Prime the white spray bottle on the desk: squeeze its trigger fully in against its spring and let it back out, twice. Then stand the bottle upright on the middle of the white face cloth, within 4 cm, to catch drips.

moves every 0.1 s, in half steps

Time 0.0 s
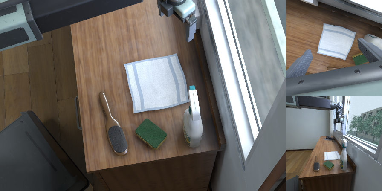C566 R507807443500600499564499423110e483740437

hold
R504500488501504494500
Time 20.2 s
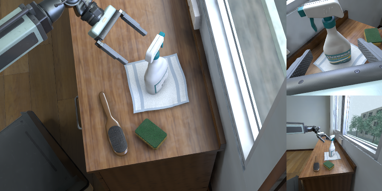C566 R475835441573552456448500415110e407800455

done
